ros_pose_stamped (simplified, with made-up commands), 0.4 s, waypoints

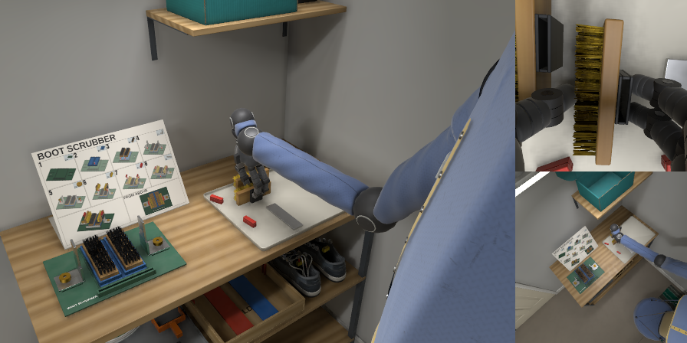R 823 -540 52, -7 -12 -99, -94 34 2, 47, tips 0 -35 176, 15 35 178, -15 35 178. Base. Camera 83 538 901, 48 -71 -52, -83 -56 1
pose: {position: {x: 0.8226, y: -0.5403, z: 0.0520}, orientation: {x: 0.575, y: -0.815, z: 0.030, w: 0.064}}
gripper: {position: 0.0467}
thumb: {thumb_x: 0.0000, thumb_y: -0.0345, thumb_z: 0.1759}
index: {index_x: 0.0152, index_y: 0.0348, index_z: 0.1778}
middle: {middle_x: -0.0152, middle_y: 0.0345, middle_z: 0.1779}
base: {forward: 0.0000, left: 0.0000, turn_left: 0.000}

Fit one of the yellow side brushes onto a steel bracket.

pose: {position: {x: 0.8247, y: -0.5250, z: 0.0960}, orientation: {x: 0.597, y: -0.798, z: 0.054, w: 0.054}}
gripper: {position: 0.0317}
thumb: {thumb_x: 0.0000, thumb_y: -0.0078, thumb_z: 0.1669}
index: {index_x: 0.0152, index_y: 0.0139, index_z: 0.1718}
middle: {middle_x: -0.0152, middle_y: 0.0117, middle_z: 0.1719}
base: {forward: 0.0001, left: 0.0000, turn_left: 0.000}
